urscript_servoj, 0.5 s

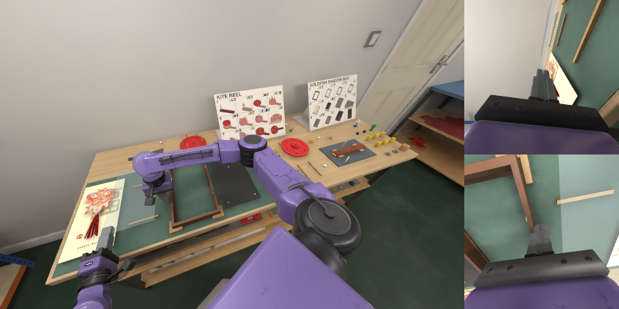R joints 79 28 94 88 -66 -105 116, 529 -75 48, 0 4 -100, 40 91 4, 0. L joints 81 56 55 124 -66 69 15, 523 121 80, 92 -39 -6, -5 3 -100, 1. Torso joints 707. Base. Head -43 45. Camera 110 -56 624, 52 -48 -71, -68 -73 0
servoj([1.3750, 0.4919, 1.6441, 1.5407, -1.1520, -1.8247, 2.0316]) # right
rq_move(255) # right
servoj([1.4173, 0.9721, 0.9643, 2.1583, -1.1499, 1.1990, 0.2608]) # left
rq_move(252) # left
set_torso([0.707])
set_base([0.000, 0.000, 0.0000])
set_head([-0.7510, 0.7861])

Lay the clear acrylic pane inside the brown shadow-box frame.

servoj([1.5007, 0.6468, 1.6878, 1.6005, -0.9904, -2.0150, 2.0384]) # right
rq_move(241) # right
servoj([1.3805, 0.9340, 0.9748, 2.2242, -1.1795, 1.3089, 0.1625]) # left
rq_move(255) # left
set_base([0.000, 0.000, 0.0006])
set_head([-0.7498, 0.7858])
